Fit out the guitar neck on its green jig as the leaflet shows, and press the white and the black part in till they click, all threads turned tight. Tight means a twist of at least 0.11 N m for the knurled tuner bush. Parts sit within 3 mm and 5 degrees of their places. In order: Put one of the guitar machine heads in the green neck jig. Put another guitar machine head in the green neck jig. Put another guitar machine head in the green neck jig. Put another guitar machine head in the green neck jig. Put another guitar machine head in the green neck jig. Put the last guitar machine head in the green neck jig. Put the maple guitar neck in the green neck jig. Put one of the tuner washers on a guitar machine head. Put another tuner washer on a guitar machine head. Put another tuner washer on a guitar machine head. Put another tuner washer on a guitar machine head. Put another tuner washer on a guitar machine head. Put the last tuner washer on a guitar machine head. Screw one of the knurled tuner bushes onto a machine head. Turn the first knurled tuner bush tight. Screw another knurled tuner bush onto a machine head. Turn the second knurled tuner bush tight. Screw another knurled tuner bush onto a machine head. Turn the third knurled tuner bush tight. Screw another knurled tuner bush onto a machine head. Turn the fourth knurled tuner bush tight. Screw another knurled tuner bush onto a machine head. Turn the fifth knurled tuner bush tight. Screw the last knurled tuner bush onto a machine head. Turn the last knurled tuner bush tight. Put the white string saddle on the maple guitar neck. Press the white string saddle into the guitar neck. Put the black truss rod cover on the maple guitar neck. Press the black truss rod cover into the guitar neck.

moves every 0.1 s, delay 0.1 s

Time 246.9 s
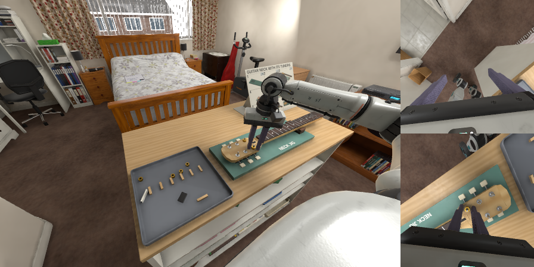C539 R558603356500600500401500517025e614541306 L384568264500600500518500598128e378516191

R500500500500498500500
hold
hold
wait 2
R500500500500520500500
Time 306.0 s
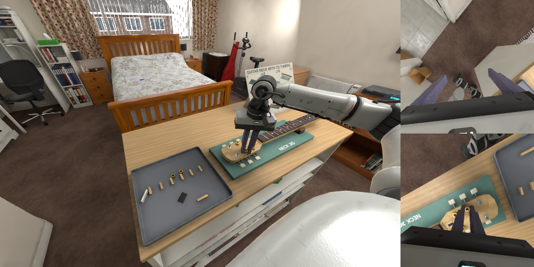C539 R549603351500600500405500531014e611542309 L384569264500600500518500598128e378516191

R500500500500546500500
R500500500500535500500
R500500500500523500500
R500500500500517501500
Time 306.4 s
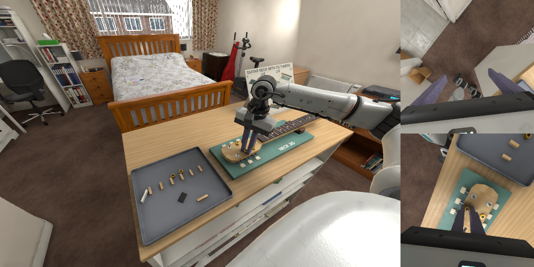C539 R549603351500600500434500575014e611541309 L384569264500600500518500598128e378516191

R500500500500516501500
R500500500500516500500
R499500500500518500500
R499500500500529500500
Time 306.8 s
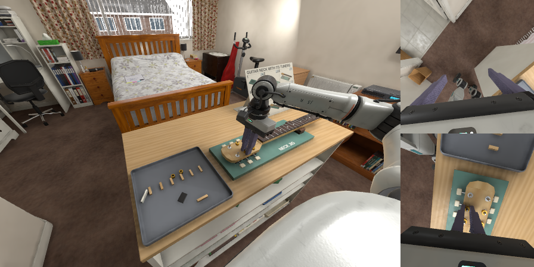C539 R549603351500600500455500590014e611541309 L384569264500600500518500598128e378516191

R499500500500541500500
R500500500500547500500
R500500500500548501500
R500500501500548500500
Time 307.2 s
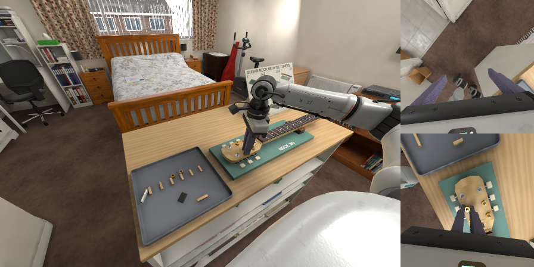C539 R549603351500600500520500598014e611541309 L384569264500600500518500598128e378516191

R500500500500486500500
hold
hold
R500500500500498500500
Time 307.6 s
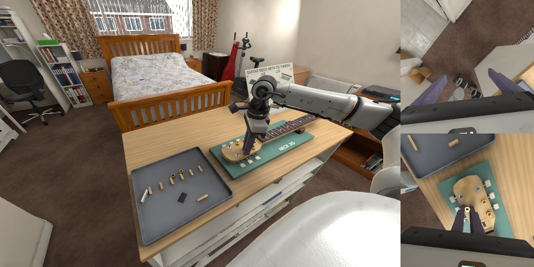C539 R549603351500600500508500600014e611541309 L384569264500600500518500598128e378516191

hold
R500500500500508500500
R500500501500527500500
R500500501500543500500
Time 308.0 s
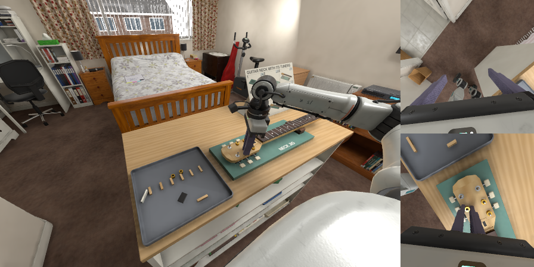C539 R549603351500600500525500597014e611541309 L384569264500600500518500598128e378516191

R500500501500549500500
R500500501500550500500
R500500501500550499500
R500500501501550499500
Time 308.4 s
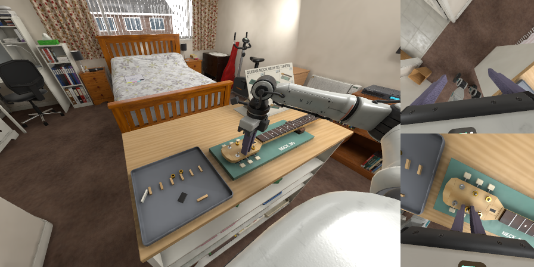C539 R549603351500600499584500555015e611542310 L384569264500600500518500598128e378516191

R501500500501550500500
R501500500500544500511
R500500500500528500500
R500500500500514500500
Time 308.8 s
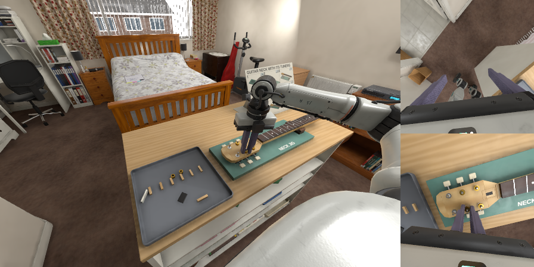C539 R549603352500600500600500498015e611542309 L384569264500600500518500598128e378516191

R500500500500506500500
hold
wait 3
R500500499500500500474
hold
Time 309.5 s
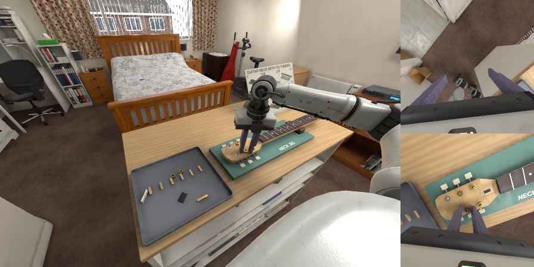C539 R549603351500600500600500493026e611542309 L384569264500600500518500598128e378516191

hold
hold
hold
hold
R500500500500507500500
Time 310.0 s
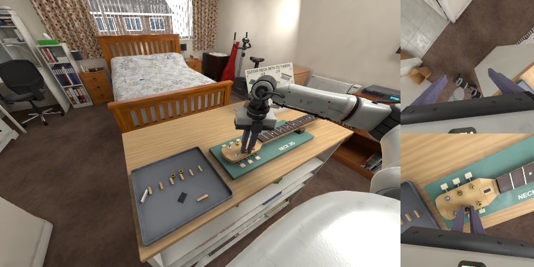C539 R549603351500600500600500493015e611542309 L384569264500600500518500598128e378516191

R500500500500525500500
R500500500500540500500
R500500500500545500500
R500500501500539500500
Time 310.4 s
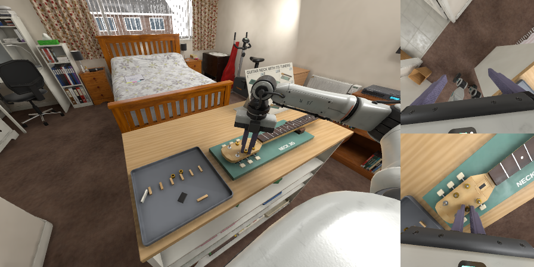C539 R549603351500600500589500453015e611542309 L384569264500600500518500598128e378516191

R500500501500522500500
hold
hold
R500500500500501500511
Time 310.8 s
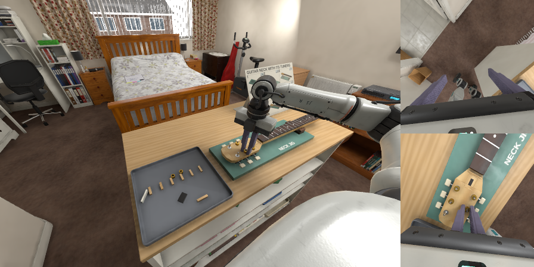C539 R549603352500600500573500431015e611542309 L384569264500600500518500598128e378516191

hold
hold
hold
hold
